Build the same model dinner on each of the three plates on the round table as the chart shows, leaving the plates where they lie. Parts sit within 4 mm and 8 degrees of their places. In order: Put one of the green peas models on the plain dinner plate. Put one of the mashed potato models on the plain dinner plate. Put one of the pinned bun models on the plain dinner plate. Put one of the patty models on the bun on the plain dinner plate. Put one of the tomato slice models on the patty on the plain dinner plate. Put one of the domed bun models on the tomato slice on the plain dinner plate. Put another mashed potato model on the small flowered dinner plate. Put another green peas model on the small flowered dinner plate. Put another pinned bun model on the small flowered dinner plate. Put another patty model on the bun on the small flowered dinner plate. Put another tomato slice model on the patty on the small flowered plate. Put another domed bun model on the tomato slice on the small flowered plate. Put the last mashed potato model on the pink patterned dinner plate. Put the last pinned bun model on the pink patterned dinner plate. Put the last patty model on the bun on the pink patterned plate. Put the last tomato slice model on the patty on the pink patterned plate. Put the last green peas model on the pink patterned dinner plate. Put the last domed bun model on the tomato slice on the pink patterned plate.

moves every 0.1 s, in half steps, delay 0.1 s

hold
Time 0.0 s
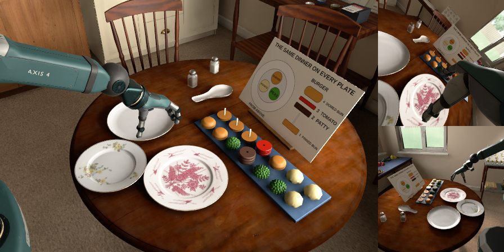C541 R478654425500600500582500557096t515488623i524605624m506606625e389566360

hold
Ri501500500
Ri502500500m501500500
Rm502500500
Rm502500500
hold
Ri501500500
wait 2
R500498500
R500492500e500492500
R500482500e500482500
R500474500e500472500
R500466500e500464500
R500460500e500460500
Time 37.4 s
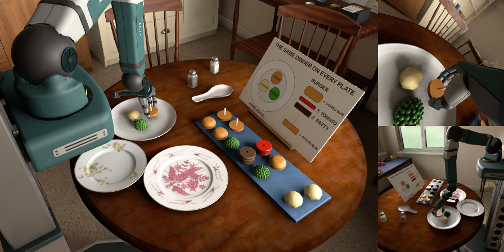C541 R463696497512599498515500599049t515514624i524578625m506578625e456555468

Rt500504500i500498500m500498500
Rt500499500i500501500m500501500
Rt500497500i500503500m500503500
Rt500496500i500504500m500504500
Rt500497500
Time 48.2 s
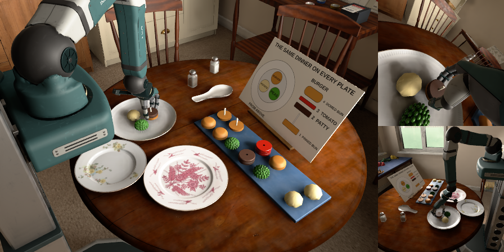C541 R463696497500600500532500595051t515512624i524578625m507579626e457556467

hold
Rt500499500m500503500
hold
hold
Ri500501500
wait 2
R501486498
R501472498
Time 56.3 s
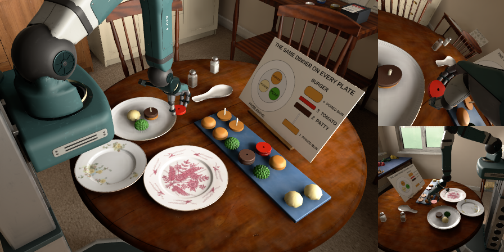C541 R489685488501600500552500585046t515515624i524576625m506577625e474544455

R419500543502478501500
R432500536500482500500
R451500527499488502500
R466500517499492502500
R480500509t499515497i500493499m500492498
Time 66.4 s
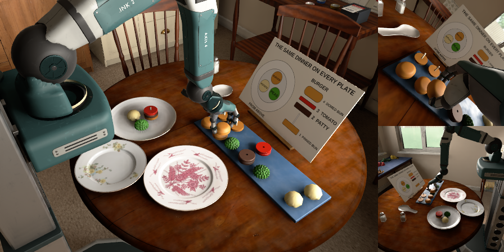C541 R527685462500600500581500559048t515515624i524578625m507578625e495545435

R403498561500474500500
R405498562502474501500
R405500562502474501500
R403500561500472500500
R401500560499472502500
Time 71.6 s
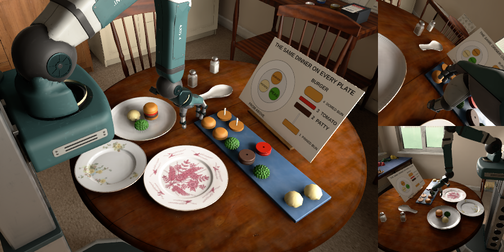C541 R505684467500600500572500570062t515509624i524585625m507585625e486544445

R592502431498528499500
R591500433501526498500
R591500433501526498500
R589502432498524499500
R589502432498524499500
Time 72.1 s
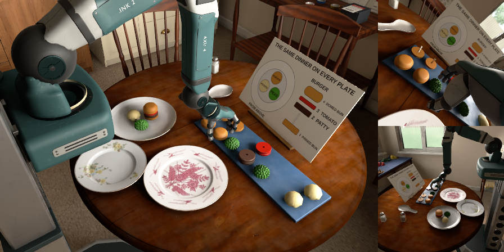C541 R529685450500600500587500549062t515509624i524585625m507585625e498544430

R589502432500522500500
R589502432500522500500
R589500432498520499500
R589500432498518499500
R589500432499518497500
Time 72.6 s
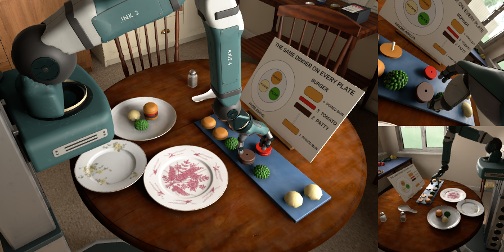C541 R553685433499600500595501531062t515509624i524585625m507585625e506547415

R588500434501518498500
R588500434500518500500
R587500433500516500500
R587500433498514499500
R583502435499514497500
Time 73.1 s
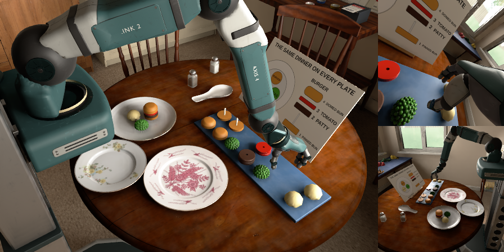C541 R577686416499600500599501515062t515509624i524585625m507585625e511552403

R571506442501512498500
R561508452500508500500
R544508466498506499500
R528508477
R513504489501502498500
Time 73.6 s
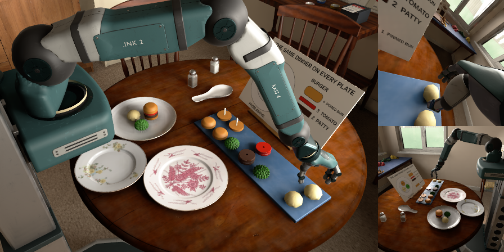C541 R594687403499600500600501507062t515509624i524585625m507585625e515562395

hold
R499500497
hold
hold
R500500500500500500500
R500504500
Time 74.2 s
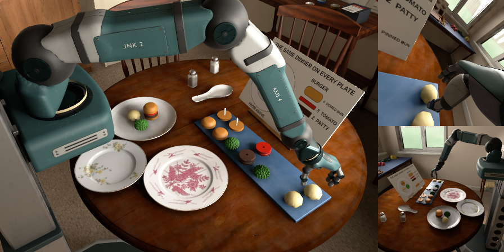C541 R594688402500600500600500506062t515509624i524585625m507585625e515563394

R500514500
R500524500
R498528499
R500528500
R500528500
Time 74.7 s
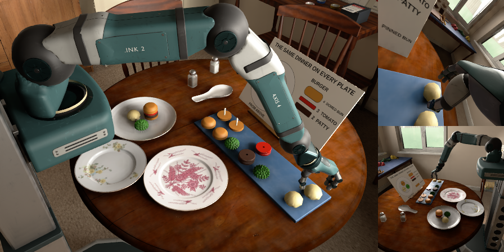C541 R594693402500600500600500506062t515509624i524585625m507585625e516567394

R500524500
R500520500
R500512500
hold
hold
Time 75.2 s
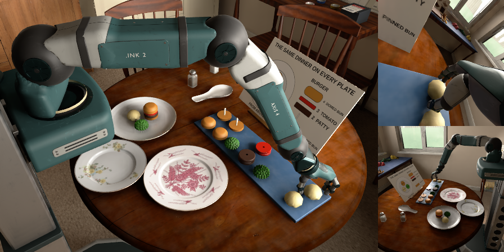C541 R594698402500600500600500506062t515509624i524585625m507585625e516573394

Rt500505500i500495500m500495500
hold
Rt500505500i500495500m500495500
Rt500504500i500495500m500495500
Rt500504500i500495500m500495500
Rt500499500i500495500m500499500
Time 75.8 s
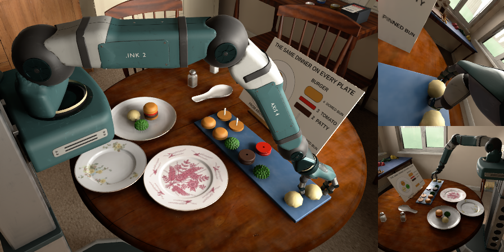C541 R594698402500600500600500506051t515513625i524580625m507580626e516573394

Ri500499500m500499500
Rt500506499i500498499m500497499
Rt501513498i499496499m500494498
Rt501517498i499494499m500493498
Rt501515498
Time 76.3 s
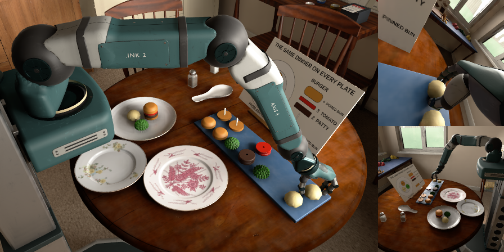C541 R594698402500600500600500506048t515514624i524577625m507578625e516573394

R500500500i500493499m500491498
hold
hold
R499486502
R495472504
R478464513500498500500
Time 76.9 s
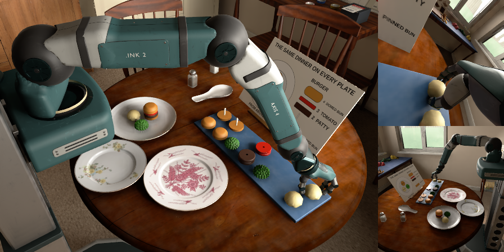C541 R594697403500600500600500506047t516515624i524577625m507577625e516572394

R461464523500494500500
R442468535500492500500
R426472547500490500500
R413476548499490502500
R408482550499488502500
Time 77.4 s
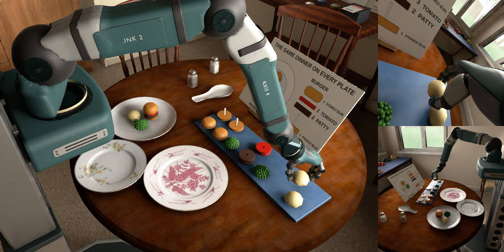C541 R582688410501600500599499511047t516515624i524576625m507577625e513558398

R404488548499488502500
R402492544500488500500
R400498543502488501500
R400502543501486503500
R402504544499484502500
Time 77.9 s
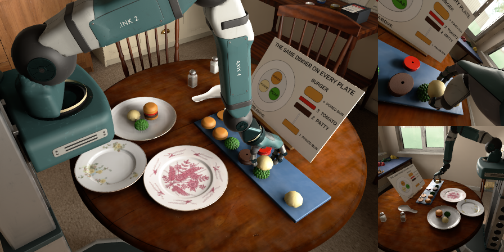C541 R556685421501600500597499522047t516515624i524576625m507577625e509547407

R401504546500484500500
R401506546502482501500
R402508547501482503500
R402508547499480502500
R401508548500478500500
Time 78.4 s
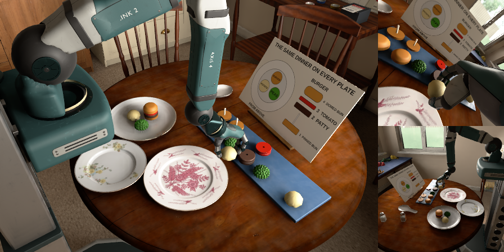C541 R530686433500600500593500538047t516515624i524576625m507577625e504546419

R400506547500476500500
R400506547500474500500
R401506546500472500500
R399506545501472503500
R398504546501470503500
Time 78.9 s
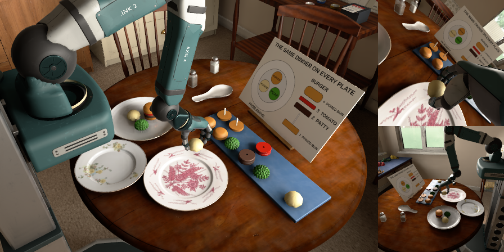C541 R503688444501600500581499558047t516515624i524576625m507577625e497549435

R400504547502468501500
R401506546500466500500
R405506542500466500500
R416508536500470500500
R428508531502474501500
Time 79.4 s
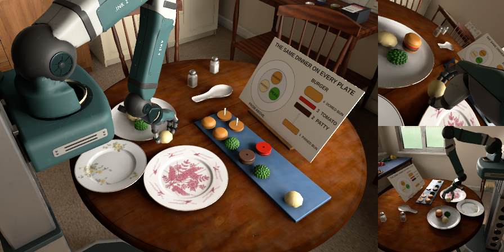C541 R477689455501600500560500580047t516515624i524576625m507577625e481554454

R448506525501482503500
R465506516499488502500
R480504509500492500500
hold
R497498501502500501500
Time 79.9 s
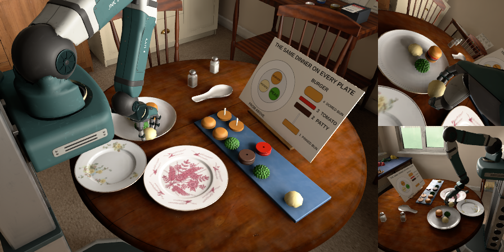C541 R465691461500600500547500589047t516515624i524576625m507577625e470556462

hold
R500500500
B499500500
B492500500
B479500500
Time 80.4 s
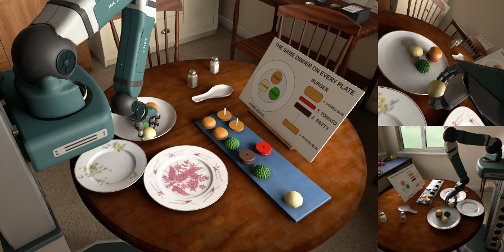C541 R465691461500600500547500588047t516515624i524576625m507577625e469556462

R498498499500500500500 B464500500
B452500499
R498498496 B444500499
B441500499
B443500499
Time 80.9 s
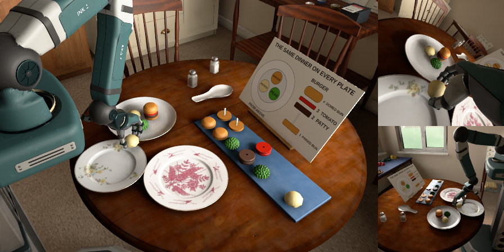C541 R448691449500600500547500588047t516515624i524576625m507577625e453556451

B449500499
B460500500
B473500500
B488500500
hold
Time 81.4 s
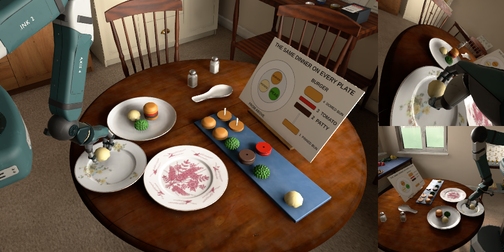C541 R428691435500600500547500588047t516515624i524576625m507577625e433556436

hold
hold
hold
hold
R502500501
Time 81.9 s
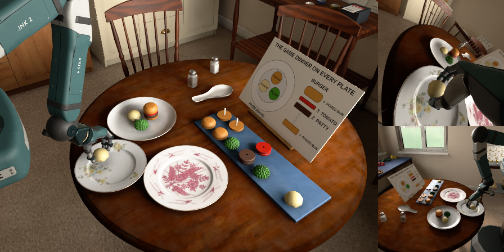C541 R428691435500600500547500588047t516515624i524576625m507577625e433556436

hold
hold
R497510501
R496520502500498500500
R498528503
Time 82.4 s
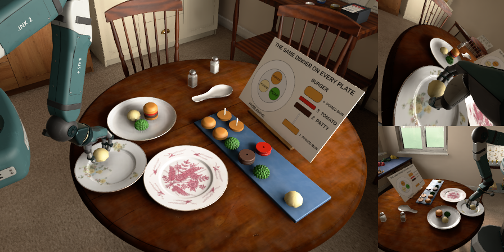C541 R428692435500600500547500588047t516515624i524576625m507577625e433557436

R499530502
R500524500
R500516500t500511499i499495500m500494499
Rt500504500i500498500m500498500
Rt500499500i500501500m500501500
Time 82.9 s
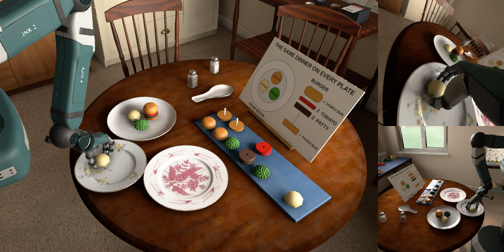C541 R427699435500600500546500589047t516515624i524577625m507577625e433564438

Rt500497500i500503500m500503500
Rt500497500i500504500m500504500
hold
Rt500499500i500502500
R501498498i500502500
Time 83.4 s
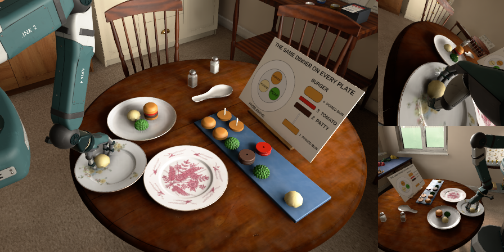C541 R427699435500600500546500589055t515511624i524581625m507582625e433564438

R501484498
R501468498
R508464498500504500500
R523466497500508500500t500497500i499503500m499504500
R547478495500514500500
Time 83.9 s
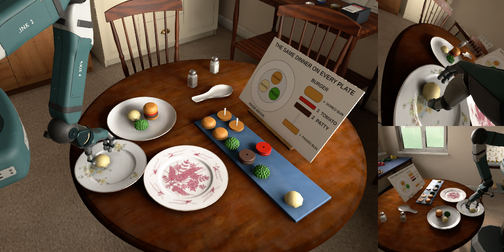C541 R429693435500600500548500588056t515511624i524582625m507582625e433559437

R568490491500522500500
R590498488500528500500m500501500
R606500486500530500500
R613498485500528500500
R615494486500526500500
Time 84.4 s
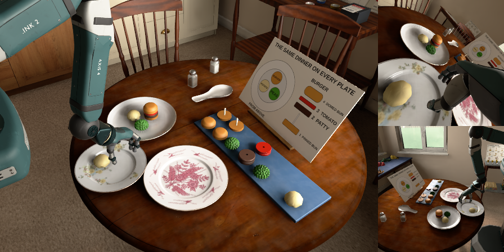C541 R450691433500600500567500574062t515508624i523585625m506586625e446553426

R615490486500526500500
R615490486500524500500
R617492487499520497500
R615494486499518497500
R615494486500518500500
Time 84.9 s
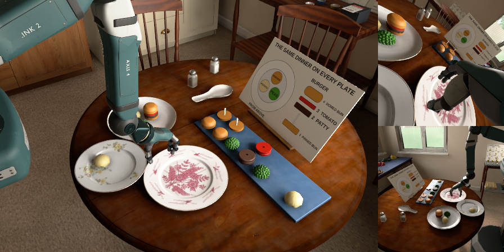C541 R481689430500600500581500558062t515508624i523585625m506586625e458548411

R613494485500518500500
R613494485501516498500
R613494485501514498500
R612494487500512500500
R612492487500512500500
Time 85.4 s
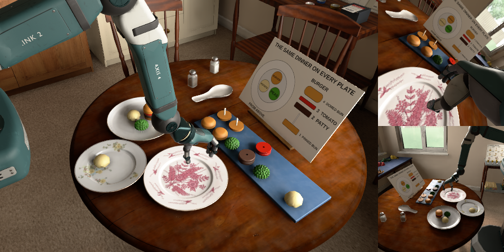C541 R512687427500600500589500545062t515508624i523585625m506586625e465549401

R615492486501512498500
R613496485501510498500
R612500487499508497500
R608502487501508498500
R595508489500508500500
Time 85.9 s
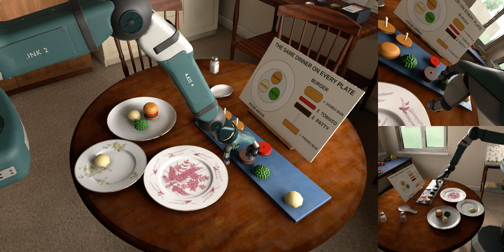C541 R542686425500600500593500536062t515508624i523585625m506586625e471558394

R580514491500506500500
R557514494501504498500
R536512494
R516508496
hold
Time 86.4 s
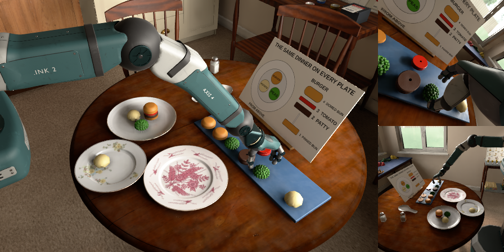C541 R558689423499600500595501532062t515508624i523585625m506586625e475573391

hold
R500498500
hold
R500500500500500500500
R500506500
R500518500
R500526500
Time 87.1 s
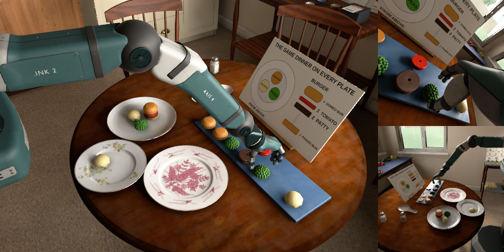C541 R559690423500600500595500532062t515508624i523585625m506586625e475574390

R500532500
R500528500
R500522500
R500514500
hold
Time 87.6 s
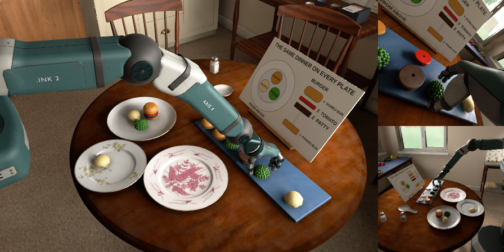C541 R559697423500600500595500532062t515508624i523585625m506586625e475581390

hold
Rt500505500i500495500m500495500
hold
Rt500505500i500495500m500495500
Rt500504500i500495500m500495500
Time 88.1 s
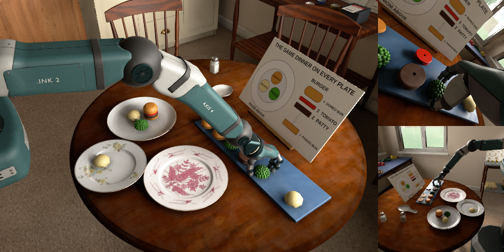C541 R559698423500600500595500532055t515511624i523581625m506582625e475582390

Rt500504500i500495500m500495500
Rt500499500i500495500m500495500
Rt500503500i500499500m500499500
Rt500509499i500498500m500498499
Rt501516498i500496499m500496498
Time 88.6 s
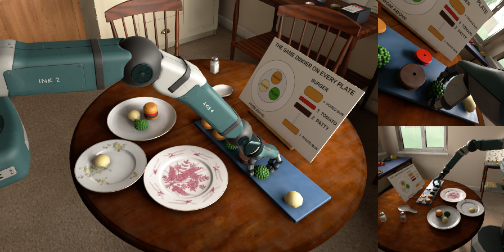C541 R559698423500600500595500532050t515512624i524577625m506577626e475582390

Rt501516498i500494499m500494498
Rt501515498i499492499m500492498
hold
R500500500
hold
hold
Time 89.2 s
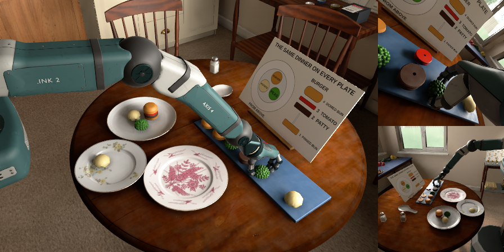C541 R559698423500600500595500532047t515515624i524577625m506578625e475582390

R498486499
R494474499
R475470495
R453474493500498500500
R429480491
